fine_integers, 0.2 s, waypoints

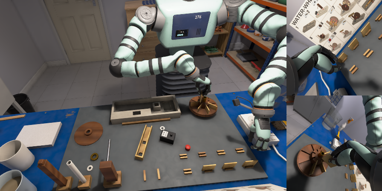R 381 0 149, 1 5 -100, 28 96 5, 0, tips 13 34 105, 18 47 105, 4 46 105. L 638 112 97, -1 -1 -100, -99 13 1, 16, tips 13 -25 104, 18 -53 105, 3 -54 105. Base. Camera 934 -286 650, -75 1 -66, 7 99 -7
38103,-5,14862,-4384,-31079,-854,0,1285,3445,10454,1783,4670,10528,379,4593,10536,63757,11246,9711,20708,-23481,20,1558,1305,-2543,10441,1757,-5340,10513,300,-5381,10483,0,0,0

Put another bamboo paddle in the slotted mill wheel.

33383,2098,14554,-1253,-31273,-1089,0,1349,4603,10006,1734,3992,10294,359,4098,10321,67767,9673,8084,22077,-22357,-11,1579,1310,-2555,10445,1754,-5326,10512,304,-5306,10480,5,4,-1
